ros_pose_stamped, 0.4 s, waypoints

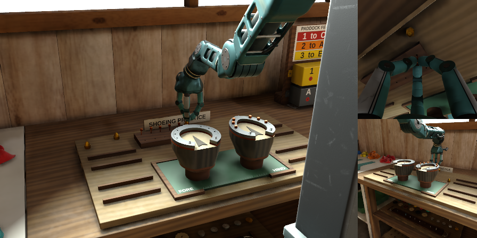R 637 -43 950, 1 0 -100, -90 -44 0, 3, tips 0 -10 152, 9 5 152, -8 5 152. Base. Camera -417 442 1417, 85 -36 -38, -39 -92 0
pose: {position: {x: 0.6373, y: -0.0430, z: 0.9497}, orientation: {x: -0.847, y: 0.531, z: -0.002, w: 0.001}}
gripper: {position: 0.0031}
thumb: {thumb_x: 0.0000, thumb_y: -0.0097, thumb_z: 0.1520}
index: {index_x: 0.0088, index_y: 0.0051, index_z: 0.1519}
middle: {middle_x: -0.0084, middle_y: 0.0049, middle_z: 0.1521}
base: {forward: 0.0000, left: 0.0000, turn_left: 0.000}

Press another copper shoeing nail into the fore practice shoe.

pose: {position: {x: 0.5038, y: -0.0207, z: 1.0226}, orientation: {x: -0.852, y: 0.524, z: 0.002, w: -0.001}}
gripper: {position: 0.0000}
thumb: {thumb_x: 0.0000, thumb_y: 0.0023, thumb_z: 0.1456}
index: {index_x: -0.0072, index_y: -0.0043, index_z: 0.1417}
middle: {middle_x: 0.0076, middle_y: -0.0046, middle_z: 0.1419}
base: {forward: 0.0002, left: 0.0000, turn_left: 0.000}
